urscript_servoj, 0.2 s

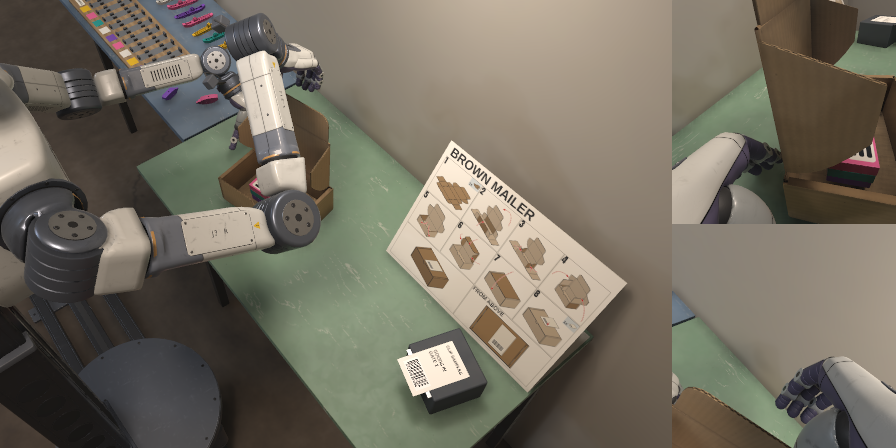R joints 63 11 -50 95 31 -97 44, 607 1 1084, 1 0 -100, 98 19 1, 40, tips 15 20 124, 21 74 125, 4 74 125, -12 75 122, -28 77 109. L joints 37 25 -35 66 82 -71 -27, 569 120 839, -37 -34 -86, -68 74 0, 96, tips 15 12 123, 21 -104 125, 4 -107 125, -12 -107 122, -28 -104 102. Torso joints 760. Base. Camera 59 -784 1927, 38 45 -81, 76 -65 0
servoj([1.0909, 0.1992, -0.8774, 1.6545, 0.5493, -1.6921, 0.7619]) # right
rq_move(150) # right
set_thumb([0.015, 0.020, 0.124]) # right
set_index([0.021, 0.074, 0.125]) # right
set_middle([0.004, 0.074, 0.125]) # right
set_ring([-0.012, 0.075, 0.122]) # right
set_little([-0.028, 0.077, 0.109]) # right
servoj([0.6492, 0.4358, -0.6123, 1.1565, 1.4293, -1.2317, -0.4767]) # left
rq_move(0) # left
set_thumb([0.015, 0.012, 0.123]) # left
set_index([0.021, -0.104, 0.125]) # left
set_middle([0.004, -0.107, 0.125]) # left
set_ring([-0.012, -0.107, 0.122]) # left
set_little([-0.028, -0.104, 0.102]) # left
set_torso([0.760])
set_base([0.000, 0.000, 0.0000])

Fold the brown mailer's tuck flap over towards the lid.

rq_move(149) # right
set_thumb([0.015, 0.019, 0.124]) # right
set_middle([0.004, 0.075, 0.125]) # right
set_ring([-0.013, 0.075, 0.122]) # right
set_little([-0.028, 0.077, 0.110]) # right
servoj([0.6457, 0.4042, -0.6302, 1.1752, 1.3930, -1.2031, -0.4333]) # left
set_thumb([0.015, 0.013, 0.123]) # left
set_index([0.021, -0.106, 0.125]) # left
set_ring([-0.012, -0.107, 0.121]) # left
set_little([-0.028, -0.104, 0.103]) # left
set_base([0.000, 0.000, 0.0002])
